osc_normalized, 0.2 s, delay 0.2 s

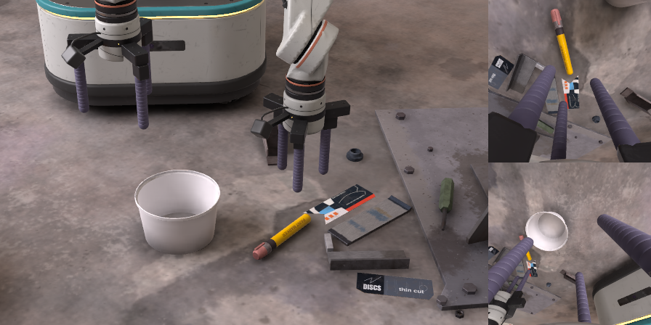R 621 -22 244, 0 0 -100, 0 -100 0, 116. L 641 270 116, 0 0 -100, -70 -72 0, 66. Camera 1796 113 888, -84 4 -54, 5 100 0

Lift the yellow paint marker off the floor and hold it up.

[0.000, 0.000, 0.000, 0.000, 0.000, 0.000, -1.00, 0.058, -0.073, -0.111, 0.000, 0.000, 0.000, -0.14]
